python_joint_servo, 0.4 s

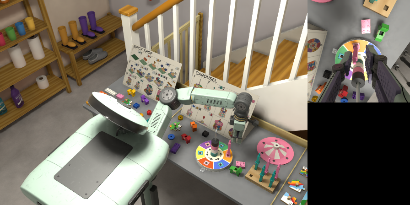R joints -12 114 79 90 66 100 -10, 631 -307 193, 1 1 -100, -95 -30 -1, 25. Torso joints 572. Base. Camera -459 -636 1448, 59 45 -67, 56 -82 -6
arm.servo_j([-0.216, 1.992, 1.382, 1.579, 1.148, 1.746, -0.170])
arm.gripper.move(0.025)
torso.move(0.572)
base.move(0.000, 0.000, 0.000)

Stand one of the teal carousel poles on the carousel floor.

arm.servo_j([0.061, 1.979, 1.441, 1.316, 1.204, 1.793, 0.104])
arm.gripper.move(0.030)
